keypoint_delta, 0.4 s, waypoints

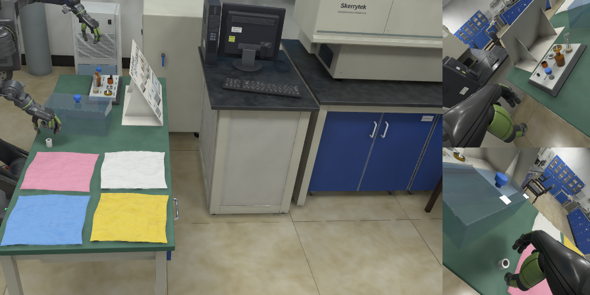R -632 1041 1621, 0 100 -1, 97 1 24, 50, tips 15 14 124, 24 79 125, 6 79 125, -10 40 66, -22 39 59. L -630 935 2405, 0 100 0, -96 0 28, 42, tips 15 -18 124, 24 -75 125, 6 -76 125, -10 -40 66, -21 -40 59. Base. Camera 1918, 5 55 84, 100 -9 0

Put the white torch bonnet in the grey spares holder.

R499546503505500500496500498t500499500i500501500m500501500r500500499l500500500 L500500500496500501505500498t500500500i500500500r500500500l500500499 B500500500
